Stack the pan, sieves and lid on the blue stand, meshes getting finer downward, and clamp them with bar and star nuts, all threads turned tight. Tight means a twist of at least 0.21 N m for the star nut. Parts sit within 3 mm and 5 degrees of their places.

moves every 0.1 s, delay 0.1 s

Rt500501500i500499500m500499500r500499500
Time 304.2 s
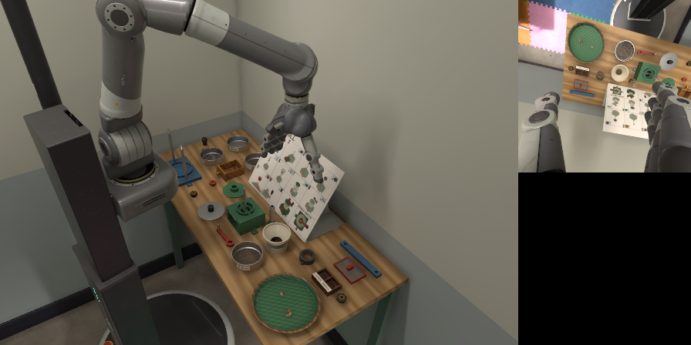C538 R522662467500600500434500575152t500408676i530590678m500590678r470590678e429558461

R498503506t500509500i500491500m500491500r500491500
R496507515500502500500t500512500i500488500m500488500r500488500
R493512528500503500500t500511499i500489499m500489499r500489499
R490518539500504500500t500508499i500492499m500492499r500492499
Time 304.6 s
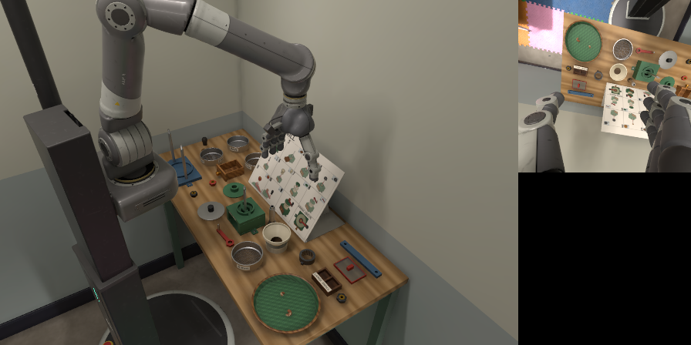C538 R520665473500600500436500577136t500419676i530578678m500578678r470578678e429558462

R488521546500505500500t500506500i500496500m500496500r500496500
R487522548500505500500t500499501
R487522549500505500500t500511503i500492502m500492502r500492502
R487522549500505500500t500502499i500499500m500499500r500499500
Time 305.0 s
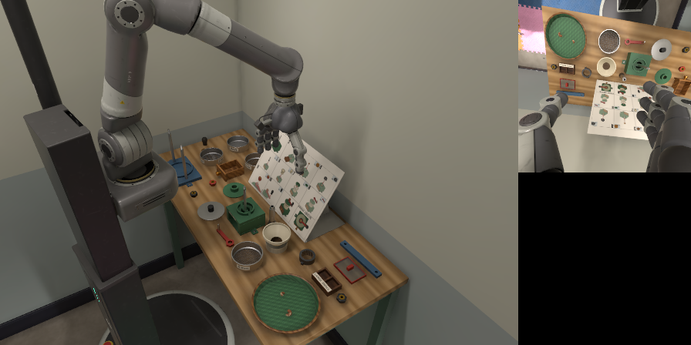C538 R514675494500600499442500582127t500423677i530573679m500573679r470573679e432558466

R487522548501505500500t500507500i500497500m500497500r500497500
R487522548501505500500t500515500i500492500m500492500r500492500
R487522548501505500500t500502500i500499500m500499500r500499500
R488523549501505499500t500494498i500504499m500504499r500504499e523508507
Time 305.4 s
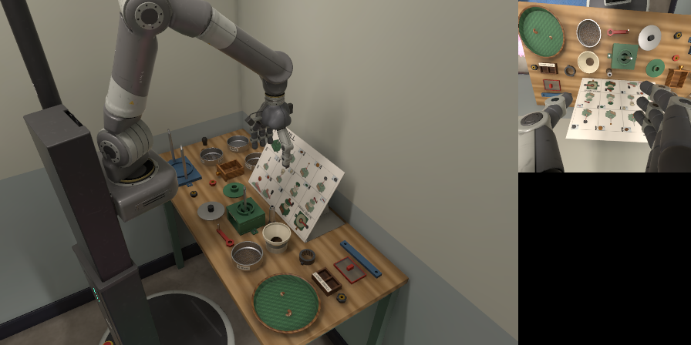C538 R508684515499600499449500586109t500434678i530566679m500566679r470566679e440560470

R487523549501505499500t500490498
R487522549501505500500
R487522549501505500500
R487522549500504500500i500501500m500501500r500501500
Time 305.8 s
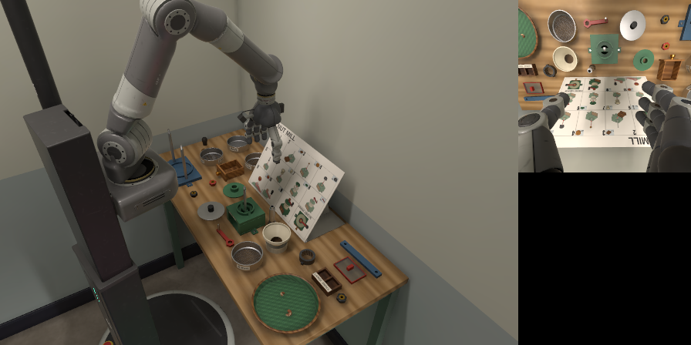C538 R502695536500600500456500590124t500425676i530572678m500572678r470572678e451565477

R487522548500505500500
R487522548501505499500
R488522549501505499500
R487522548501505500500
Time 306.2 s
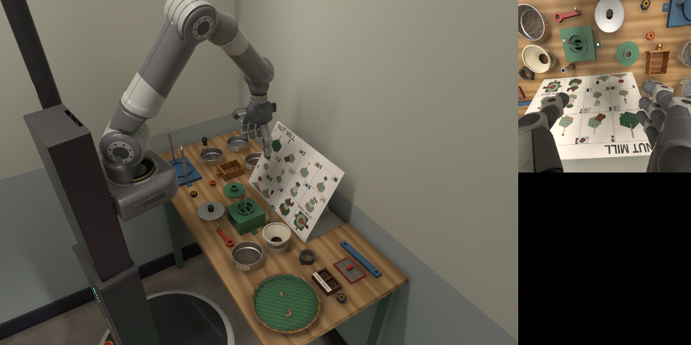C538 R496705558500600499463501593125t500425676i530573678m500573678r470573678e460572491

R487522549501505500500
R488522548501505499500
R487522548501505499500e512524535
R487522548501504500500
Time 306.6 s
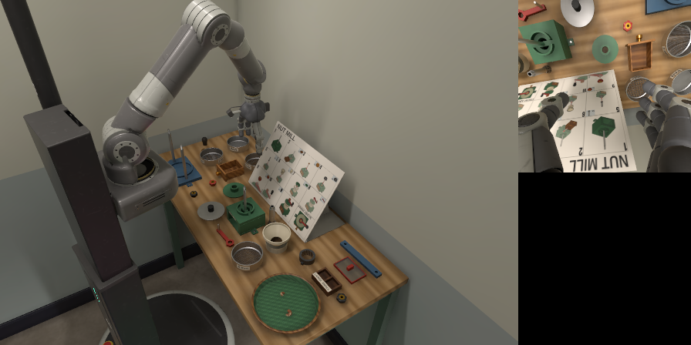C538 R489715579500600499471501596125t500425676i530573678m500573678r470573678e466582507

R488522548501505500500
R487522549501505500500
R487522549501505499500
R487522549501505499500
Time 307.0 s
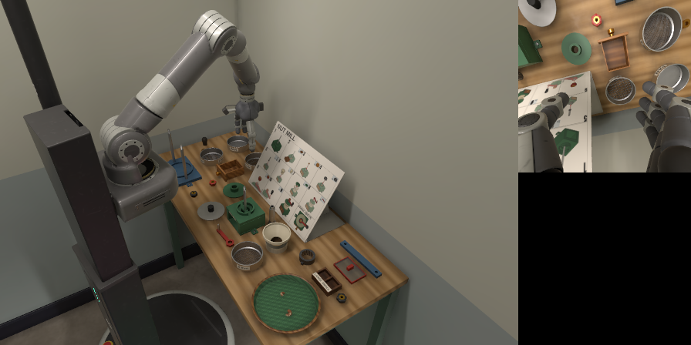C538 R483725600500600499478501598125t500425676i530573678m500573678r470573678e467595525

R488522548501505499500
R488522548501504500500
R488522548501504500500
R488522549501504499500
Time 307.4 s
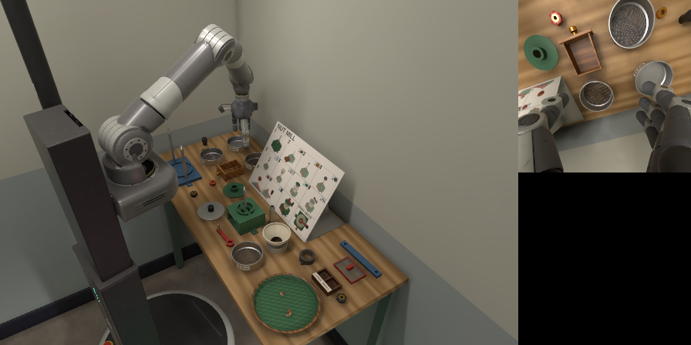C538 R477735621499600499485501599125t500425676i530573678m500573678r470573678e464610542

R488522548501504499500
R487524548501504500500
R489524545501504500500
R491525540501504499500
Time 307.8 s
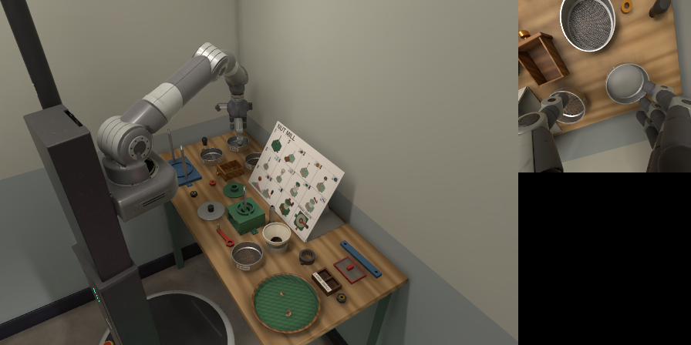C538 R471745642499600499492501600125t500425676i530573678m500573678r470573678e455630557

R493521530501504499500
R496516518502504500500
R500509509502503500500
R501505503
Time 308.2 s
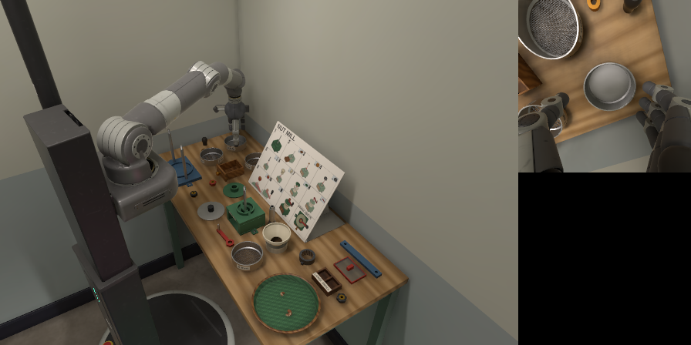C538 R468753651500600499498501600125t500425676i530573678m500573678r470573678e448645563

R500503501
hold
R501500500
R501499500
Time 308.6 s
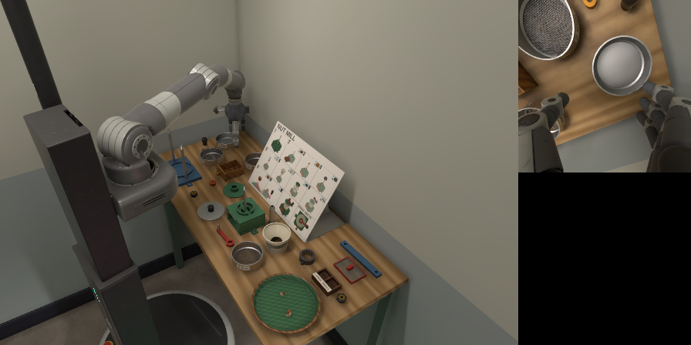C538 R468754652500600500498500600125t500425676i530573678m500573678r470573678e448645563

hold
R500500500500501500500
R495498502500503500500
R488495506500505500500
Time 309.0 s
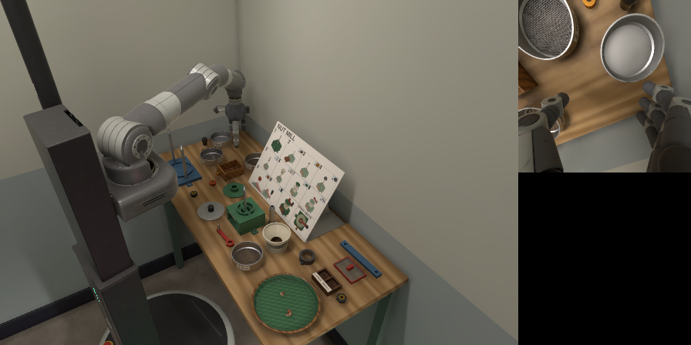C538 R468753652500600500500500600125t500425676i530573678m500573678r470573678e448645563

R479494511500509500500
R473495515500515500500
R476499513500515500500
R485504508500511499500
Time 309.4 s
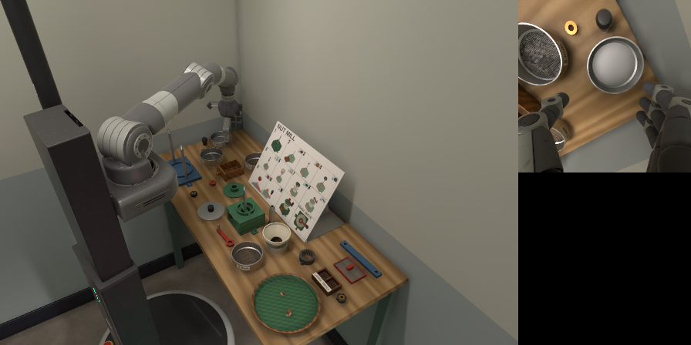C538 R458752657500600500518500598125t500425676i530573678m500573678r470573678e441647566

R494506503500507500500
R498504501
R500502500
hold
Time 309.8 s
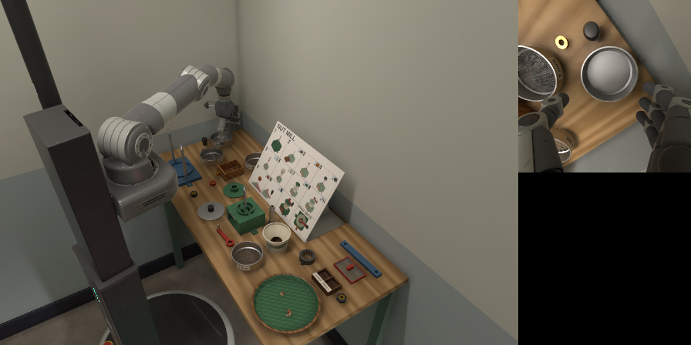C538 R456754658500600500525500597125t500425676i530573678m500573678r470573678e439649567

hold
R500499495498493500500
R499497490496486501500
R499496487495484501500
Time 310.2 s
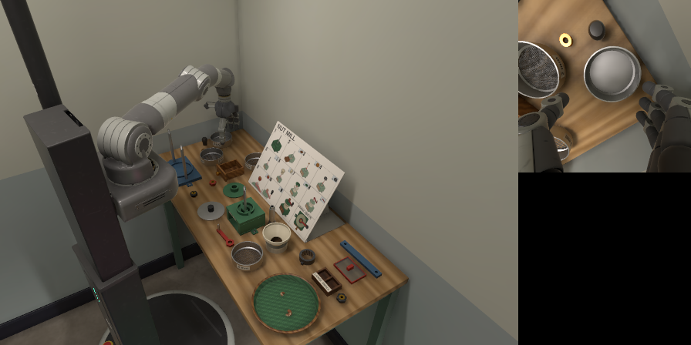C538 R456753656500600497514503599125t500425676i530573678m500573678r470573678e439648567

R499496487494484500500
R499497487494483500500
R498497487494483500500e500498500
R499496487494483499500e501496499
